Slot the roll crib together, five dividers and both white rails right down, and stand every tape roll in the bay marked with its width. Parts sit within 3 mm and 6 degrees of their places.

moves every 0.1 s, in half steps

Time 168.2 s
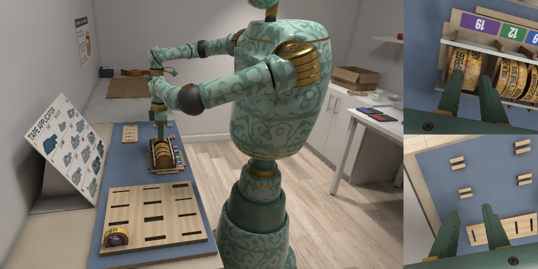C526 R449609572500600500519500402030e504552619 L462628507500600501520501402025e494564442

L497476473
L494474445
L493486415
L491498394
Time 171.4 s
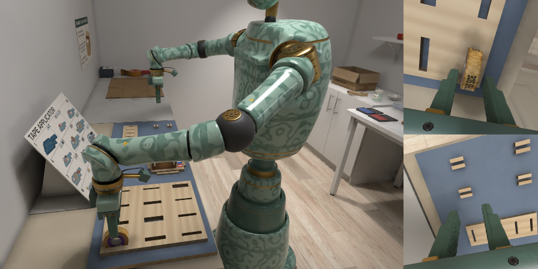C526 R449609572500600500519500402030e504552619 L447632381500600500519500402033e518561382

hold
L501500498
L501500498500500500483
hold
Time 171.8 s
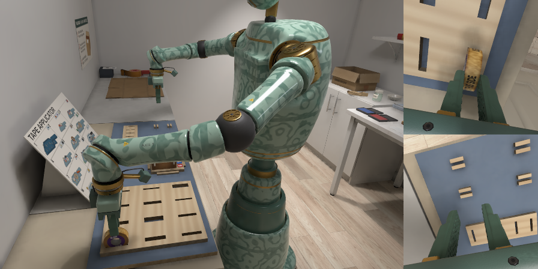C526 R449609572500600500519500402030e504552619 L447632381500600500519500402018e518561382

hold
hold
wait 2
L502470501
L501440503
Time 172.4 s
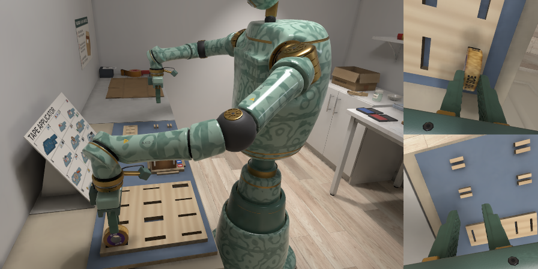C526 R449609572500600500519500402030e504552619 L447628381500600500519500402019e518560381

L501418506500500500497
L503412517
L506430548
L510456580
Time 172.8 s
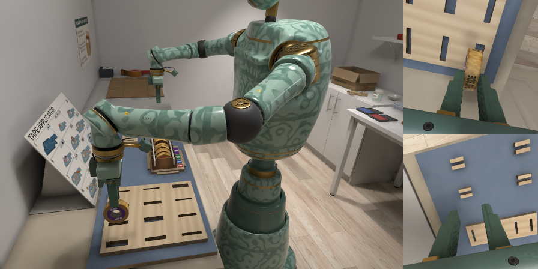C526 R449609572500600500519500402030e504552619 L448613388500600499519499402018e520553377

L513480601
L514494610
L515500612
L513500611
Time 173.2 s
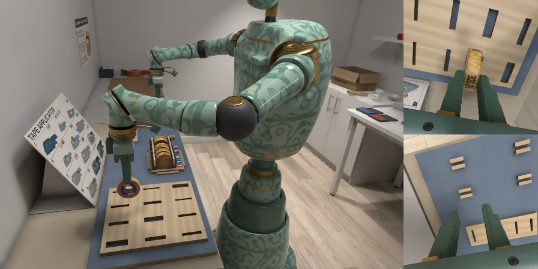C526 R449609572500600500519500402030e504552619 L451611411500600499519499402018e517553379

L513498611
L515498612
L514498610
L514500610
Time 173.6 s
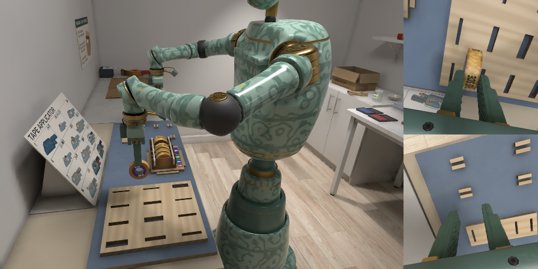C526 R449609572500600500519500402030e504552619 L454611434500600499519499402018e510553386

L514500610502498501500
L514500610
L515498612
L514498610
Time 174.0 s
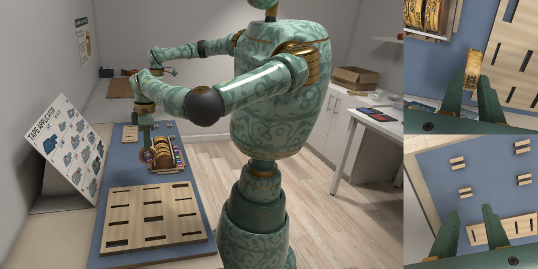C526 R449609572500600500519500402030e504552619 L457611458500600499520499402018e501553398

L514498610
L512498608
L514500610
L514500610
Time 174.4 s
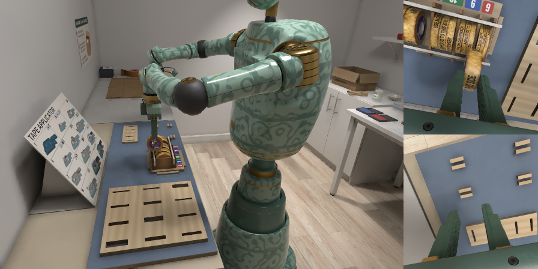C526 R449609572500600500519500402030e504552619 L460612481500600499520499402018e494553415

L515498608
L514498600
L510502573
L506506543
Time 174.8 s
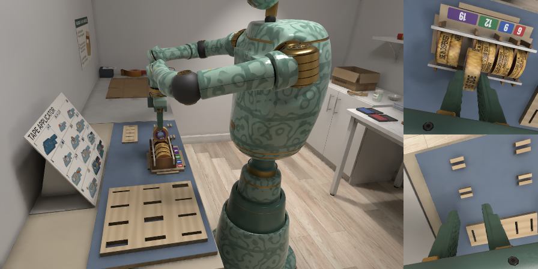C526 R449609572500600500519500402030e504552619 L463612500501600499520499402018e491552432

L502504518
hold
hold
hold
hold
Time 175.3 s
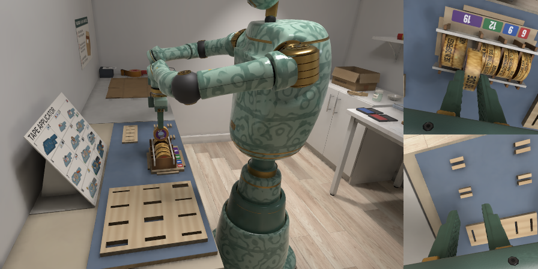C526 R449609572500600500519500402030e504552619 L463612501500600500520499402018e491553434

L501510498
L502520501500502500500
L501518503
L499512504
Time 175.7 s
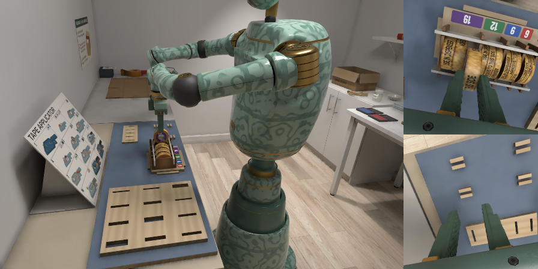C526 R449609572500600500519500402030e504552619 L463616502501600500519500402018e491555435

L501512503
L502514501
L501526498e507526500
L501538498e510532502
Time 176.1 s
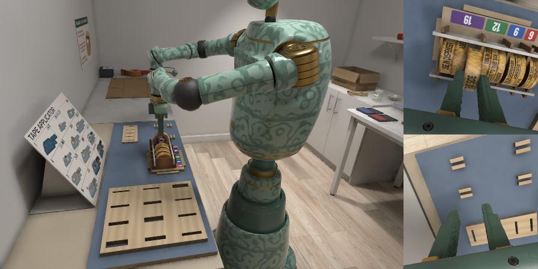C526 R449609572500600500519500402030e504552619 L463621502501600500519500402018e492558436

L500542500
L500538500
L501526498
L503514499
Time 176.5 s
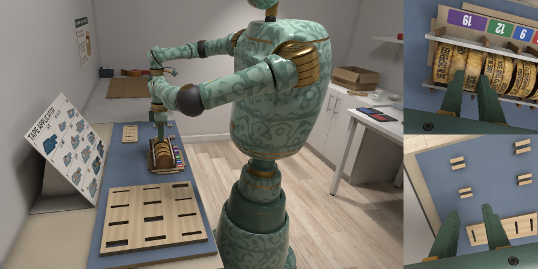C526 R449609572500600500519500402030e504552619 L463628502501600500519500402018e494563437

L500506500
hold
hold
L503498499
hold
